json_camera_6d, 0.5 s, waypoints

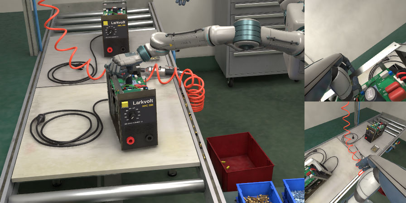R 138 -427 2107, -16 98 -14, -48 5 88, 93, tips 15 -10 122, 21 103 119, 4 105 123, -13 105 119, -28 101 98. L -144 -86 1929, -40 85 33, 89 27 37, 0, tips 17 -35 102, 18 -63 105, 7 -33 73, -8 -29 66, -17 -31 58. Camera 1802, -4 -90 -44
{"right": {"position": [0.138, -0.427, 2.107], "rotation": [-0.865, -0.204, -0.458, -0.477, 0.049, 0.878], "gripper": 0.093, "thumb": [0.015, -0.010, 0.122], "index": [0.021, 0.103, 0.119], "middle": [0.004, 0.105, 0.123], "ring": [-0.013, 0.105, 0.119], "little": [-0.028, 0.101, 0.098]}, "left": {"position": [-0.144, -0.086, 1.929], "rotation": [-0.225, -0.445, 0.867, 0.887, 0.274, 0.371], "gripper": 0.000, "thumb": [0.017, -0.035, 0.102], "index": [0.018, -0.063, 0.105], "middle": [0.007, -0.033, 0.073], "ring": [-0.008, -0.029, 0.066], "little": [-0.017, -0.031, 0.058]}}

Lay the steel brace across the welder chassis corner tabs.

{"right": {"position": [0.137, -0.427, 2.106], "rotation": [-0.865, -0.203, -0.458, -0.477, 0.050, 0.878], "gripper": 0.093, "thumb": [0.015, -0.010, 0.122], "index": [0.021, 0.103, 0.119], "middle": [0.004, 0.105, 0.123], "ring": [-0.013, 0.105, 0.119], "little": [-0.028, 0.101, 0.098]}, "left": {"position": [-0.142, -0.082, 1.930], "rotation": [-0.231, -0.438, 0.869, 0.956, 0.063, 0.286], "gripper": 0.000, "thumb": [0.017, -0.036, 0.102], "index": [0.019, -0.056, 0.102], "middle": [0.007, -0.033, 0.073], "ring": [-0.009, -0.029, 0.064], "little": [-0.016, -0.031, 0.059]}}
